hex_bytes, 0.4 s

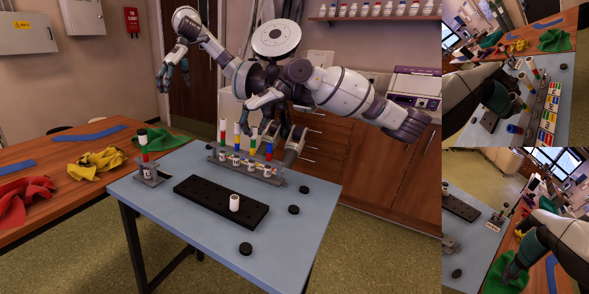R -188 223 1037, 0 100 0, -59 0 -81, 119, tips 21 -14 152, 30 130 154, 6 130 155. L 128 337 818, -2 100 3, 99 2 16, 18, tips 21 -37 153, 34 -75 155, 9 -76 154. Camera 1374, 0 45 90, 100 -1 0

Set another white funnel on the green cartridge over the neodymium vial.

8018008008008008000008008008008008008008008008008038017EA800800800E747EB8D984081878D821806794826
